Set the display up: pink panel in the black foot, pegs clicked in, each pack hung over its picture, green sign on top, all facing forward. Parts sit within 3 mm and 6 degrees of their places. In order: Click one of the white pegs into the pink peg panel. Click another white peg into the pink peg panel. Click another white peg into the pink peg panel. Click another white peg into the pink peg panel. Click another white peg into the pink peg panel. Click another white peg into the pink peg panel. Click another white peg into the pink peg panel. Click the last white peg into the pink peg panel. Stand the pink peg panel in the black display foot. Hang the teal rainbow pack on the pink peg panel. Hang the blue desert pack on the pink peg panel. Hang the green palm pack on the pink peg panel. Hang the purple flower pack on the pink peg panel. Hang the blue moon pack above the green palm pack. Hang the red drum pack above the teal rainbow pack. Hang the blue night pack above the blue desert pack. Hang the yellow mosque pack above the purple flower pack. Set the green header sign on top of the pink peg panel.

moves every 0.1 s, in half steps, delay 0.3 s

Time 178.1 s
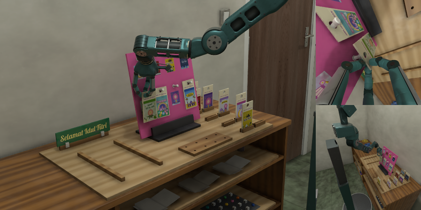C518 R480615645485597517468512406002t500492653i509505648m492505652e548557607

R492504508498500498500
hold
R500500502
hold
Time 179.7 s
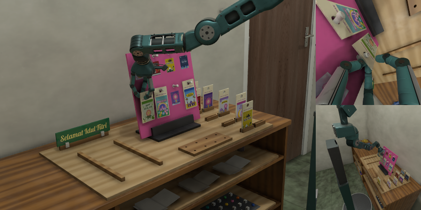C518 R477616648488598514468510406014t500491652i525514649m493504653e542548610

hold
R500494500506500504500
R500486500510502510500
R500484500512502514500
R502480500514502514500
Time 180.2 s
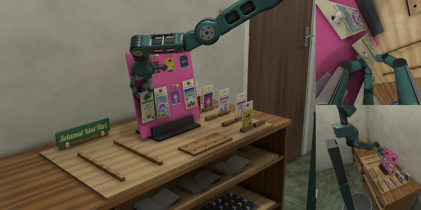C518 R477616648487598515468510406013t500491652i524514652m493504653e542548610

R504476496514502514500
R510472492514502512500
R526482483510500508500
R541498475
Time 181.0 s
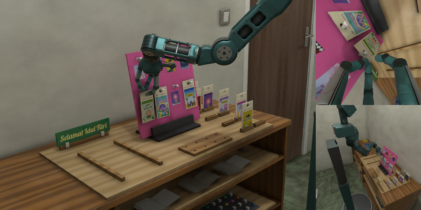C518 R481609645474592530465520408013t500491652i524514652m493504653e556566603

R491540522
R483522522
R481508521
R486504516
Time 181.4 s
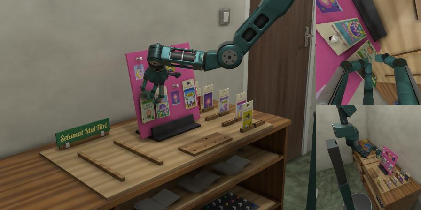C518 R487620647475593528465519408013t500491652i524514652m493504653e560569603

hold
R502500500
R527492477
R557488462
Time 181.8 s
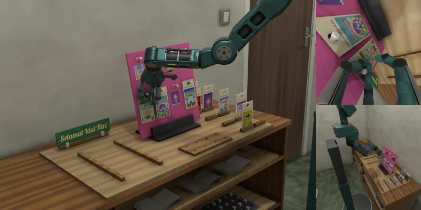C518 R483622651475593528465518408013t500491652i524514652m493504653e556566606

R580492492498500498500
R587498536496500498500
R588506566
R584508576496500500500
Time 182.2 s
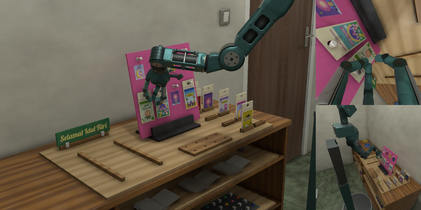C518 R489621647475593528465518408013t500491652i524514652m493504653e562571603

R582508578496500498500
R580506574496500498500
R582506572
R582506574496502500500
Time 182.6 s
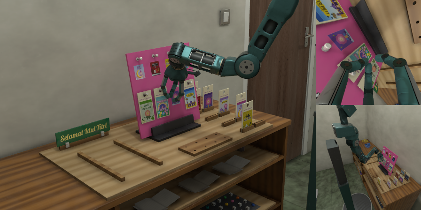C518 R507621657475593525465516408013t500491652i524514652m493504653e578580606

R582506574
R582506576496500500500
R582508576
R578508578498500498500
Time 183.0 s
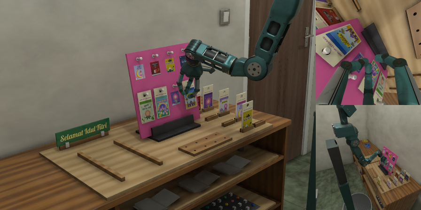C518 R525623673476594522465513407013t500491652i524514652m493504653e588583610

R570504582498500498500
R560502590496500498500
R545502599496500498500
R527498607496500500500
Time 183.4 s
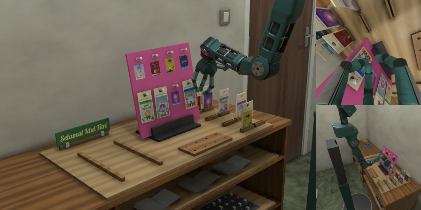C518 R542624689476595520465511407013t500491652i524514652m493504653e595584614

R509496610
R499496610498500498500
R493496606498500498500
R493498600498502500500
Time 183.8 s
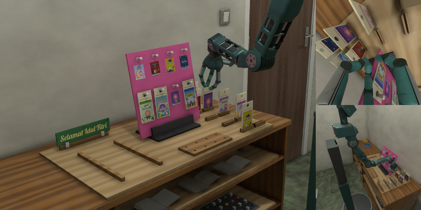C518 R553624712476596516466507406013t500491652i524514652m493504653e593579627

R490512570498502500500
R489528536
R492526510
hold
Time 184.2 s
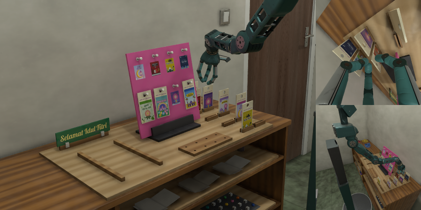C518 R552624732477596514466505406013t500491652i524514652m493504653e588565648

hold
hold
hold
hold
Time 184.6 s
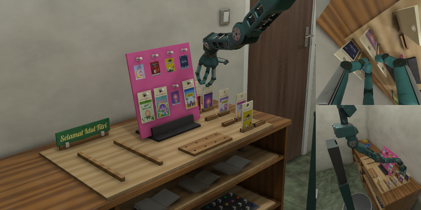C518 R551628737477596513465505406013t500491652i524514652m493504653e585558655

R500518498
R502532496502500502500
R504534496
R506530496
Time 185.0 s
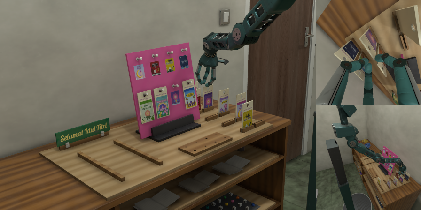C518 R551629737477596514465505406013t500491652i524514652m493504653e585558654

R502518498
hold
hold
hold
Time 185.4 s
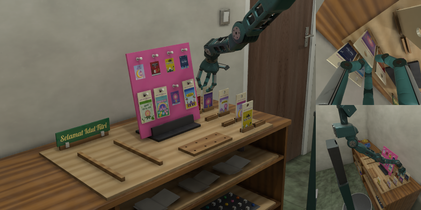C518 R552635736476596514465505406013t500491652i524514652m493504653e585557655

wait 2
R502500498
hold
R502498500
hold
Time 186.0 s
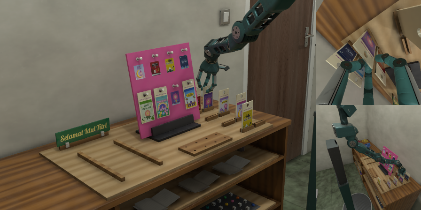C518 R552636736476596514465506406013t500491652i524514652m493504653e585556656

R500500500
hold
Ri492495502
Ri485492495
Ri484491494
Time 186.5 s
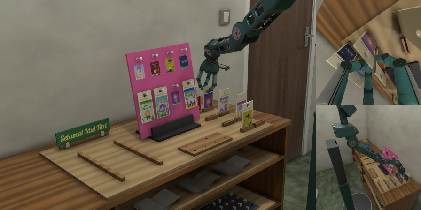C518 R552636736476596514465505406013t500491652i524514652m493504653e585557655

Ri483490491
Ri486492492
Ri485491491
Ri484491489
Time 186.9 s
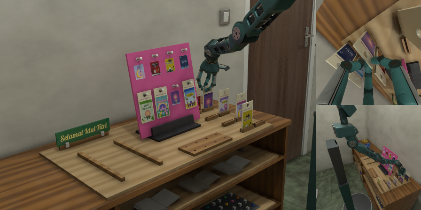C518 R552636736476596514465506406006t500491652i514508651m493504653e585557655

Rt500502499m502499499
Rt500503499m503498499
Rt500504499m504498499
Rt500505499m505497498
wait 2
R508470500
R516446494
R515454462
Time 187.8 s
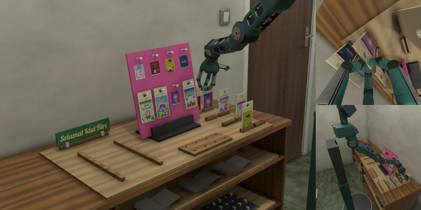C518 R552636736476596514465506406002t500491653i509505649m492505653e585557655

R508478424502498500500
R501490402
R499492398502500502500
R493492398502500502500
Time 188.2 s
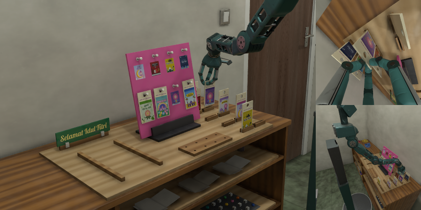C518 R554628731476596515465506406002t500492654i509505648m492505653e589565648

R487492398502498502500
R473486403502498502500
R462484409502500502500
R448480415502500500500
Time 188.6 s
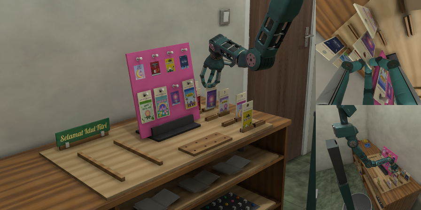C518 R554626712475595517466508406002t500492654i509505648m492505653e594579629

R438478422502498500500
R430476430502498502500
R428476434502500502500
R426474436502500502500
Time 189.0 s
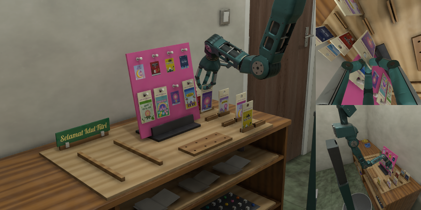C518 R544621691474595519466510406002t500492654i509505648m492505653e596584616

R426474436502498502500
R425480446498498498500
R425486464492500492500
R440492490488500490500
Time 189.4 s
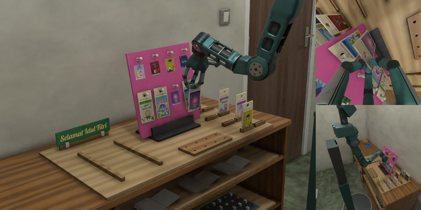C518 R529616677473594521467512406002t500492654i509505648m492505653e591583612

R462498511488500490500
R484500514492498494500
R498500508496498498500
hold
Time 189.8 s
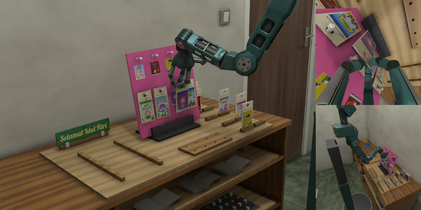C518 R516613670477596517467509406002t500492654i509505648m492505653e579579614

R502498498
hold
R496502502
R494504508500500502500
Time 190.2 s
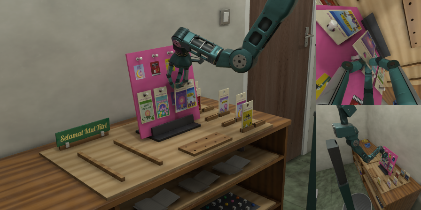C518 R514614672480597513468506405002t500492654i509505648m492505653e576577616

R492504512498500502500
R490502512
R488502512498500498500
R488504512496500496500
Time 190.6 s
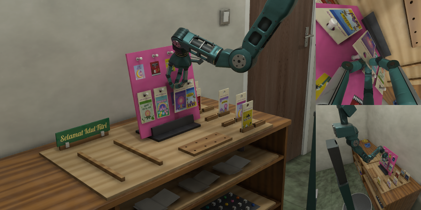C518 R513614673479597513468506405002t500492654i509505648m492505653e575576617

R488504512
R492506510498500498500
R496504506
hold
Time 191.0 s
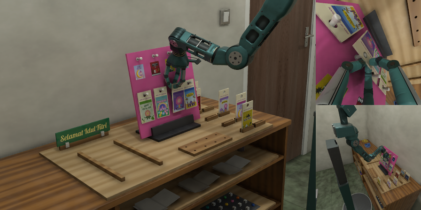C518 R511615676480597511468504405002t500492654i509505648m492505653e572574619

hold
Rt500500499i495497496m501500499
Rt500500498i508505499
Rt500501497m502499498
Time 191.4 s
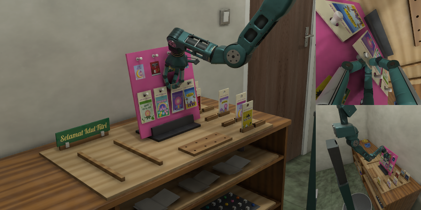C518 R510615677481598510468504405002t500492654i509505648m492505653e571573621

Rt500501496i508505498m502499497
Rt500501499i509505499m501499499
R500500500t500501501i509505503
Ri506503505m500500501
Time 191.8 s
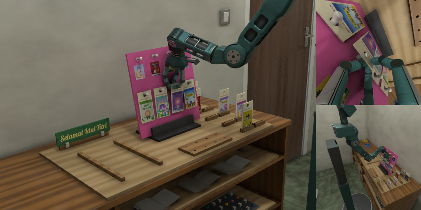C518 R510615677481598510468504405007t500491651i516509647m493504652e571573621

Ri501501504
Ri500500503
hold
Ri500500501
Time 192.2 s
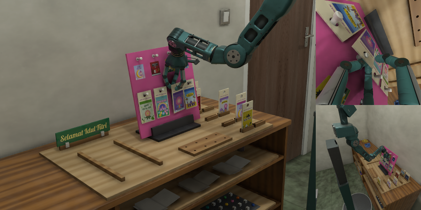C518 R510615677481598510468504405014t500491652i525514650m492504652e571573621

hold
hold
R500496500502502504500
R500490502508504508500
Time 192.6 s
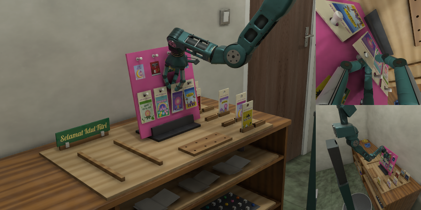C518 R510615677481598510468504405014t500492652i524514652m492504652e571573621

R500486500512506512500
R500482500512506514500
R504478496512506514500
R508472492512504512500
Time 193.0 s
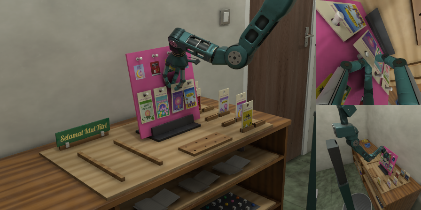C518 R510614677478596514466506406014t500492652i524514652m492504652e572574620

R522480483510502508500
R537494477
R544516481
R538536493
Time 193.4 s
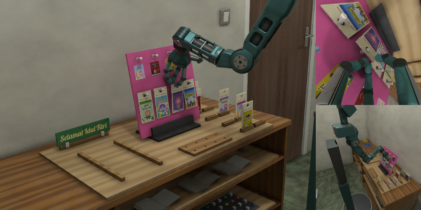C518 R511609676469592524462511408014t500492652i524514652m492504652e576577616

R524550505498500498500
R510556514496500498500
R494544518
R485526522
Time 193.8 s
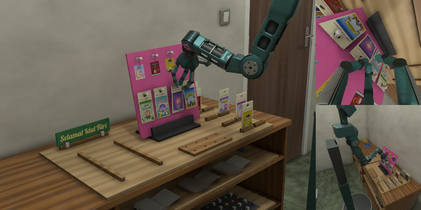C518 R518612673469592525462512408014t500492652i524514652m492504652e584582611

R481510523
R484506518
R490502510
hold
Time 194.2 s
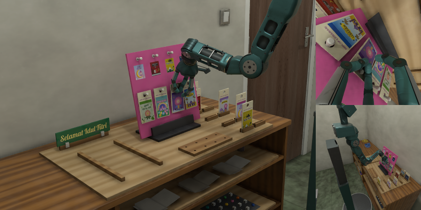C518 R518622677470592523462511408014t500492652i524514652m492504652e585581613

R518494484
R543488461500500498500
R571490466
R590494496500498496500
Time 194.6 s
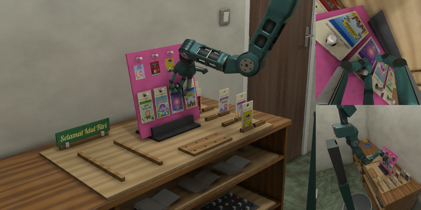C518 R516622679470592524462511408014t500492652i524514652m492504652e582580614

R599500523498498494500
R597504537498498494500
R593508544498500492500
R593508542498500492500
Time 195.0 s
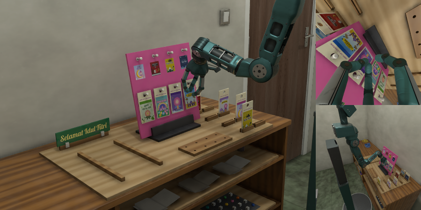C518 R532620675471593523463512408014t500492652i524514652m492504652e593585609

R593504542500498494500
R595504540500498494500
R595504542500500492500
R595506542500500492500
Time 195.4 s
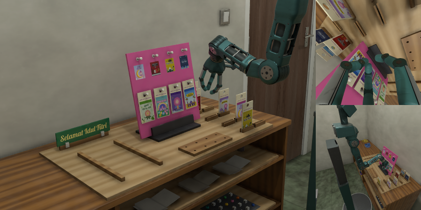C518 R550621682475595521464511407014t500492652i524514652m492504652e602586607

R591506542500500494500
R587508540498500494500
R567520530498500494500
R538532517
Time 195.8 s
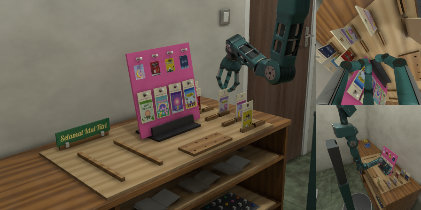C518 R571622691480596520466512407014t500492652i524514652m492504652e607587607

R514528506
R504512500
R500502500
hold
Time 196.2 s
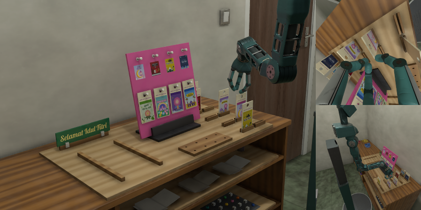C518 R585628697483597519466512407014t500492652i524514652m492504652e609587608

hold
hold
R500518498
R502534498502500500500
R504538496
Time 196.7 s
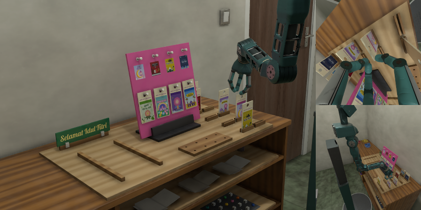C518 R586628697483597519466512407014t500492652i524514652m492504652e609587608

R504530494
R504518496
hold
R500500500
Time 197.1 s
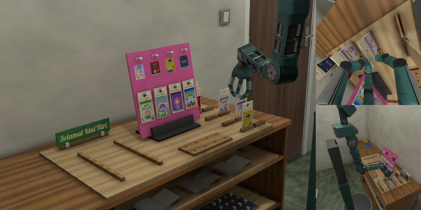C518 R586634697483596520466513407014t500492652i524514652m492504652e609587606

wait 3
Ri492495501
Ri485491495
Ri484491494
Ri484491492
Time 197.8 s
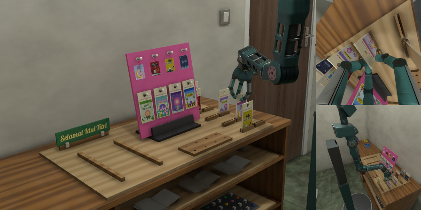C518 R586636696483596520466513407013t500492652i524514652m492504652e610587605

Ri486492492
Rt500501501i485491491
Ri484491489m502499500
Rt500502500m503498499
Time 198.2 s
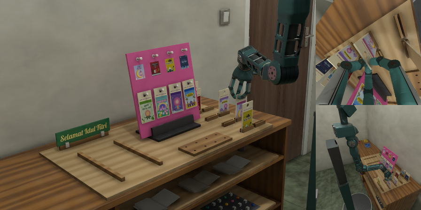C518 R586636696483596520466513407003t500491652i511506649m492505653e610587605

Rt500504498m504498499
Rt500505496m505497497
Rt500506495m506496497
hold
R498494498
R492466496
R480438489
R449434475
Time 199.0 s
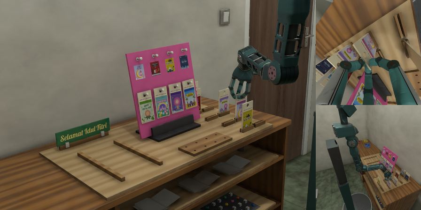C518 R586636696483596520466513407003t500491652i509505648m492505653e610587605

R423448462502500500500
R413456456
R411456454502498502500
R411456454
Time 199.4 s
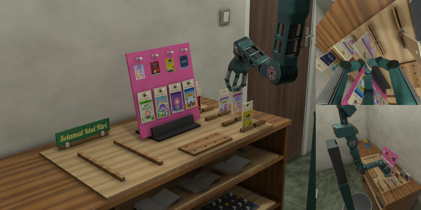C518 R579624693483596521466514407002t500491652i509505648m492505653e609587605

R411456454
R411456456500500502500
R411456456502500502500
R411456454
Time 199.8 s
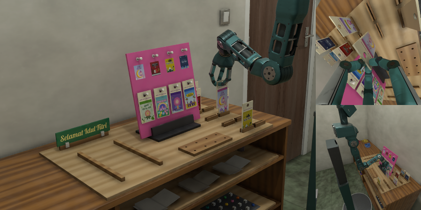C518 R560615683482596522467515407002t500491652i509505648m492505653e604587606

R411456454502498502500
R411456456
R413456456
R413456454500500500500
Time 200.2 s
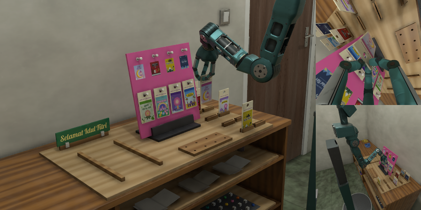C518 R540606674481595524466517407002t500491652i509505648m492505653e594585609

R411456454502500502500
R411456454
R411454454502498502500
R411456456
